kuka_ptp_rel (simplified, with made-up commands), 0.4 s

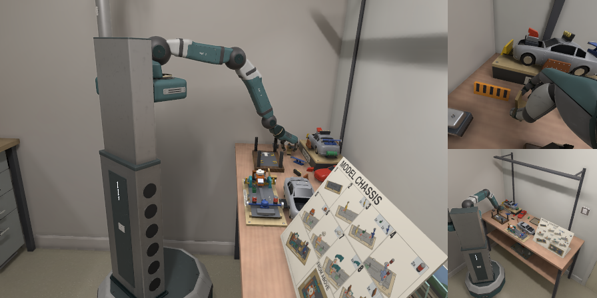R joints 28 87 65 -18 43, 690 -299 25, 43 24 -87, 48 -88 0, 22, tips 15 21 124, 16 73 125, 6 44 74. Torso joints 835. Base. Camera -727 -1041 539, 72 62 -32, 66 -75 3

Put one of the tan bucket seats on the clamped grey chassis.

PTP_REL {A1 -0.01, A2 0.05, A3 -0.09, A4 0.05, A5 0.01}
GRIP(14.9)
SET_thumb({thumb_x -0.1, thumb_y 5.3, thumb_z 0.0})
SET_index({index_x 0.1, index_y -4.2, index_z 0.0})
